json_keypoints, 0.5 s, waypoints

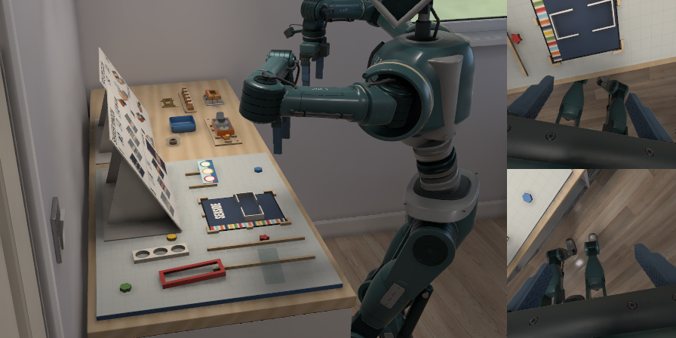R 370 -190 258, 0 0 -100, 0 -100 0, 110. L 337 151 196, -1 0 -100, 17 -99 0, 97. Base. Camera -264 1711 871, 37 -84 -41, -92 -39 -2
{"right": {"points": [370.2, -189.5, 378.0, 370.3, -124.5, 258.0, 370.3, -254.5, 258.1]}, "left": {"points": [338.1, 151.1, 316.3, 346.8, 93.5, 196.2, 326.8, 208.5, 196.4]}, "base": [0.0, 0.0, 0.000]}

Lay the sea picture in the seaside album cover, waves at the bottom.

{"right": {"points": [370.7, -189.9, 377.7, 370.7, -124.9, 257.7, 370.7, -254.9, 257.7]}, "left": {"points": [445.0, 112.1, 263.6, 474.4, 85.2, 143.6, 409.5, 131.6, 143.9]}, "base": [0.1, -0.1, 0.000]}
